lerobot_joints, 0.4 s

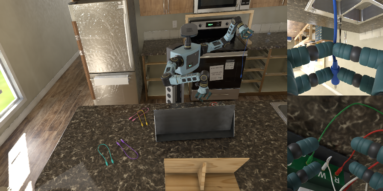R joints 77 65 -64 96 -95 104 131, 488 -359 175, 3 0 -100, 22 98 0, 35, tips 19 -26 110, 19 25 110, -19 26 110, -19 -26 110. L joints 83 73 -24 105 88 -95 -75, 476 362 486, 79 -20 -58, 25 97 0, 0, tips 19 4 107, 19 -7 110, -19 -10 107, -19 10 107. Torso joints 765. Base. Camera 1238 -1581 1146, -65 53 -54, 67 74 -8
{"right_j1.pos": 77.0, "right_j2.pos": 65.1, "right_j3.pos": -63.7, "right_j4.pos": 95.5, "right_j5.pos": -95.2, "right_j6.pos": 103.6, "right_j7.pos": 130.8, "right_grip.pos": 31, "right_thumb_x.pos": 18.6, "right_thumb_y.pos": -25.6, "right_thumb_z.pos": 109.8, "right_index_x.pos": 18.6, "right_index_y.pos": 25.4, "right_index_z.pos": 109.7, "right_middle_x.pos": -18.6, "right_middle_y.pos": 25.8, "right_middle_z.pos": 110.0, "right_ring_x.pos": -18.6, "right_ring_y.pos": -26.1, "right_ring_z.pos": 110.4, "left_j1.pos": 83.0, "left_j2.pos": 72.5, "left_j3.pos": -23.8, "left_j4.pos": 105.3, "left_j5.pos": 87.7, "left_j6.pos": -95.4, "left_j7.pos": -75.3, "left_grip.pos": 0, "left_thumb_x.pos": 18.6, "left_thumb_y.pos": 3.7, "left_thumb_z.pos": 107.0, "left_index_x.pos": 18.6, "left_index_y.pos": -6.6, "left_index_z.pos": 109.9, "left_middle_x.pos": -18.6, "left_middle_y.pos": -9.5, "left_middle_z.pos": 107.2, "left_ring_x.pos": -18.6, "left_ring_y.pos": 10.2, "left_ring_z.pos": 106.8, "t1.pos": 765.3, "forward.pos": 0.0, "left.pos": 0.0, "turn_left.pos": 0.0}

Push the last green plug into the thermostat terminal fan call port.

{"right_j1.pos": 92.0, "right_j2.pos": 57.9, "right_j3.pos": -70.0, "right_j4.pos": 100.5, "right_j5.pos": -84.4, "right_j6.pos": 111.1, "right_j7.pos": 106.3, "right_grip.pos": 31, "right_thumb_x.pos": 18.6, "right_thumb_y.pos": -26.4, "right_thumb_z.pos": 109.9, "right_index_x.pos": 18.6, "right_index_y.pos": 26.5, "right_index_z.pos": 109.6, "right_middle_x.pos": -18.6, "right_middle_y.pos": 26.2, "right_middle_z.pos": 110.1, "right_ring_x.pos": -18.6, "right_ring_y.pos": -26.1, "right_ring_z.pos": 110.5, "left_j1.pos": 83.1, "left_j2.pos": 72.4, "left_j3.pos": -23.9, "left_j4.pos": 105.2, "left_j5.pos": 87.7, "left_j6.pos": -95.5, "left_j7.pos": -75.3, "left_grip.pos": 0, "left_thumb_x.pos": 18.5, "left_thumb_y.pos": -6.9, "left_thumb_z.pos": 96.6, "left_index_x.pos": 18.6, "left_index_y.pos": 13.0, "left_index_z.pos": 88.6, "left_middle_x.pos": -18.6, "left_middle_y.pos": 8.4, "left_middle_z.pos": 90.6, "left_ring_x.pos": -18.6, "left_ring_y.pos": -7.6, "left_ring_z.pos": 91.5, "t1.pos": 765.1, "forward.pos": -0.1, "left.pos": 0.1, "turn_left.pos": 0.0}
